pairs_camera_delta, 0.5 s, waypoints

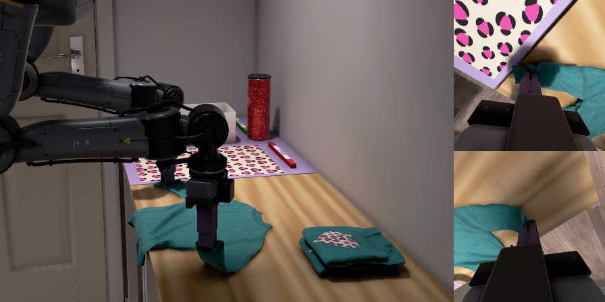R -35 158 1264, 0 96 28, -28 27 -92, 3. L -151 70 1784, -1 96 28, 70 20 -69, 3. Base. Camera 595, 1 -96 -28

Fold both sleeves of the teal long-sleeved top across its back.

R: position x=-8 y=-41 z=+32 rotation rx=+0.5 ry=-7.4 rz=-2.3 grip=-3 | L: position x=+0 y=+0 z=+0 rotation rx=+0.0 ry=-0.3 rz=+0.3 grip=-3 | base forward=+0 left=+0 turn_left=+0.0
